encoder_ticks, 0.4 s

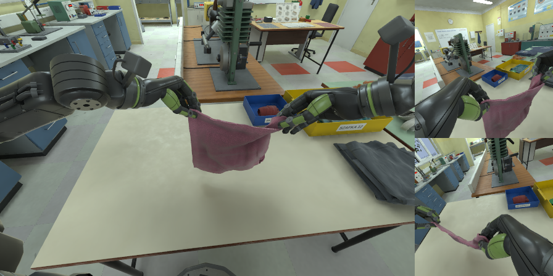R joints 134 62 -118 119 120 -41 63, 419 -106 294, -24 73 -64, 97 12 -22, 0, tips 16 45 122, 21 59 125, 4 57 124, -12 53 122, -28 56 109. L joints 89 64 -64 134 72 -60 77, 423 105 294, 15 -55 -82, -96 12 -26, 0, tips 17 -44 123, 22 -58 126, 4 -56 125, -12 -52 122, -28 -54 109. Torso joints 336. Base. Head 10 44. Camera 102 14 529, 71 12 -70, 17 -98 0
3567,2748,702,3397,3417,1578,2767,0,16,45,122,21,59,125,4,57,124,-12,53,122,-28,56,109,3065,2774,1322,3570,2862,1367,2924,0,17,-44,123,22,-58,126,4,-56,125,-12,-52,122,-28,-54,109,336,0,0,2048,2161,2548

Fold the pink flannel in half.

3559,2743,633,3413,3372,1641,2828,0,17,55,117,20,49,122,4,56,123,-12,53,122,-28,56,109,3007,2784,1296,3580,2789,1411,2932,0,17,-56,117,21,-47,122,5,-53,123,-12,-52,122,-28,-54,109,336,0,0,2048,2163,2549
